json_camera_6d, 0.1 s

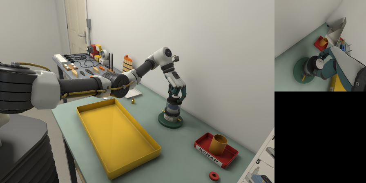R 197 30 832, -8 88 47, 69 38 -62, 40, tips 17 18 125, 24 74 125, 6 74 126, -10 42 56, -22 42 51. Base. Camera 552, 8 -88 -47
{"arm": {"position": [0.197, 0.030, 0.832], "rotation": [0.722, -0.273, 0.636, 0.688, 0.384, -0.616], "gripper": 0.040, "thumb": [0.017, 0.018, 0.125], "index": [0.024, 0.074, 0.125], "middle": [0.006, 0.074, 0.126], "ring": [-0.010, 0.042, 0.056], "little": [-0.022, 0.042, 0.051]}, "base": [0.000, 0.000, 0.000]}

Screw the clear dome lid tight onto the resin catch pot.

{"arm": {"position": [0.196, 0.030, 0.833], "rotation": [0.633, -0.317, 0.706, 0.771, 0.349, -0.534], "gripper": 0.050, "thumb": [0.016, 0.012, 0.125], "index": [0.024, 0.080, 0.125], "middle": [0.006, 0.080, 0.126], "ring": [-0.010, 0.041, 0.058], "little": [-0.022, 0.041, 0.053]}, "base": [0.000, 0.000, 0.000]}
